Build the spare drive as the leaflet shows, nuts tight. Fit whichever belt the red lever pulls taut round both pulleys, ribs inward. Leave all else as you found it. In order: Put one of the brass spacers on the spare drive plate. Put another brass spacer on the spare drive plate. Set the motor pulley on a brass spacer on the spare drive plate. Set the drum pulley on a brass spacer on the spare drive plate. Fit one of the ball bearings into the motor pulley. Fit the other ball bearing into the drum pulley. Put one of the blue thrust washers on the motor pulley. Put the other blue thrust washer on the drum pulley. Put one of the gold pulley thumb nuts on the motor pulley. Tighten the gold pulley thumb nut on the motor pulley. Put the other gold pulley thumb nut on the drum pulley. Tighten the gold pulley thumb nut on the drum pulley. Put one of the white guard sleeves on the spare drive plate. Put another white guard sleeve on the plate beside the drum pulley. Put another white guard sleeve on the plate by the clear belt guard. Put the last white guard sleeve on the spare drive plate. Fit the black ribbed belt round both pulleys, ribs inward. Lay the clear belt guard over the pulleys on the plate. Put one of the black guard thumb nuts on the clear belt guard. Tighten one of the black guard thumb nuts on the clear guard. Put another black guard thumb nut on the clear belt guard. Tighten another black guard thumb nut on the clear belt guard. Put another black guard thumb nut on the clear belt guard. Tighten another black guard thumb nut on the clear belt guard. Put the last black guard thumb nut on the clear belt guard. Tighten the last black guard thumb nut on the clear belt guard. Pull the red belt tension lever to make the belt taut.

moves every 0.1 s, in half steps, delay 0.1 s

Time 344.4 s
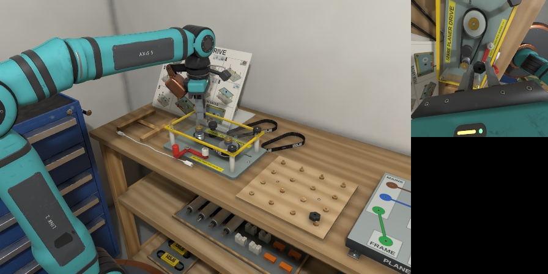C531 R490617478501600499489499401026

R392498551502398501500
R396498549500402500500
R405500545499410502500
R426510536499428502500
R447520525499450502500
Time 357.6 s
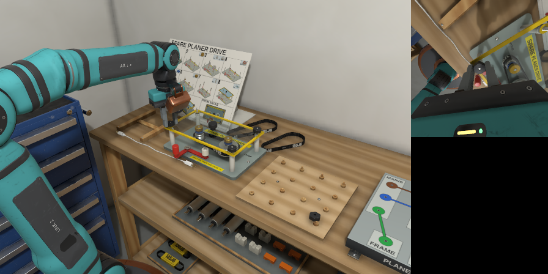C531 R465630490500600500595500532025

R499498497500620500500
R499498497500576500500
hold
hold
hold
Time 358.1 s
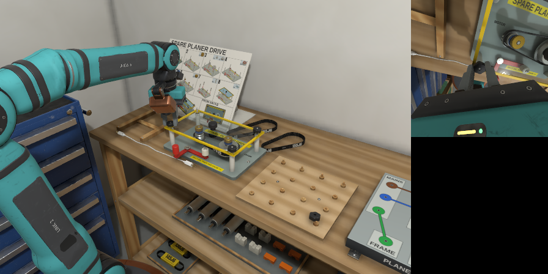C531 R465630490500600500598500479025

hold
R499498497500496500514
R499498497500486500500
R499498497500446500500
R498498499500404500500
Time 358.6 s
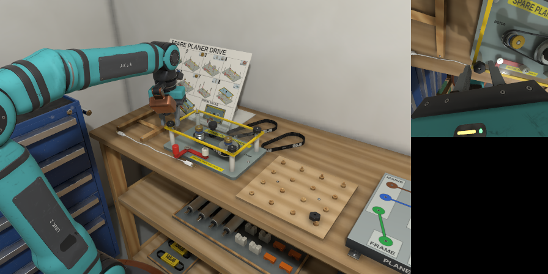C531 R465630490500600500598500482039

R498498499500370500500
R498498499500354500500
R498498499500350500500
R498498499500348500500
R498498499500348500500
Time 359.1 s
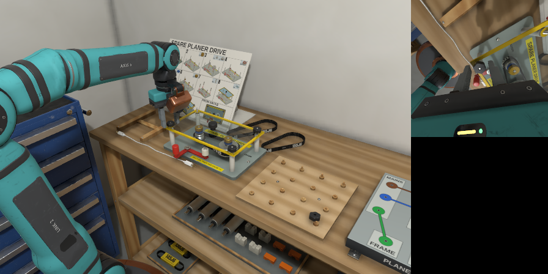C531 R465630490500600500577500563039

R499498497500346500500
R501498498500346500500
R501498498500346500500
R500498500500346500500
R498498499500348500500
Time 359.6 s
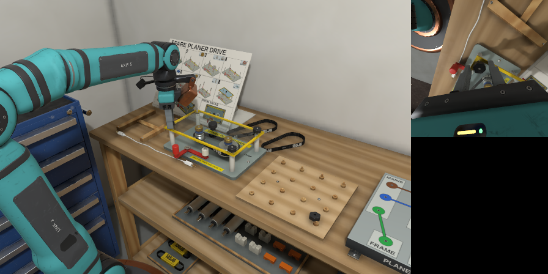C531 R465630490500600499475501597039

R498498499500348500500
R499498497502348501500
R499498497502346501500
R499498497500346500500
R499498497500346500500
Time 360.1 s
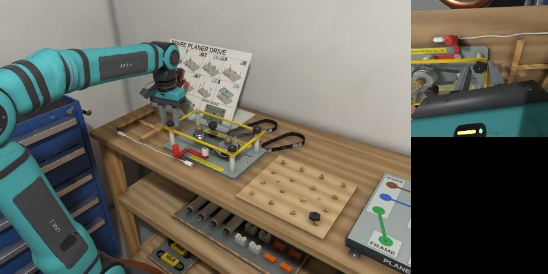C531 R465630490500600500404500529039

R498498499500346500500
R498498499499346502500
R498498499499348502500
R499498497499348502500
R501498498500348500500
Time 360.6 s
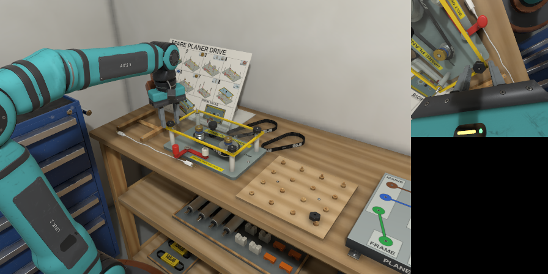C531 R465630490500600500419500441039

R501498498500346500500
R498498499500346500500
R498498499500346500500
R498498499500346500500
R499498497500348500500
